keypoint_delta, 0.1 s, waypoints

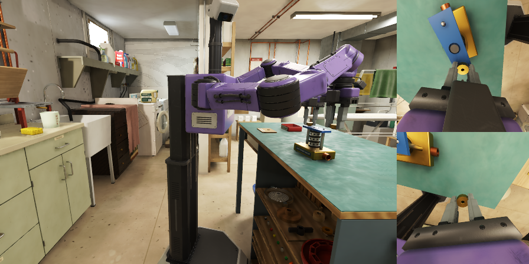R 464 126 676, 0 100 0, 46 0 -89, 25. L 522 161 934, 0 100 0, -91 0 42, 26. Base. Camera 307, 0 22 98, 100 0 0

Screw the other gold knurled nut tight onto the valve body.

R499501500512499479489499523 L500500501540501500459501498 B500500501
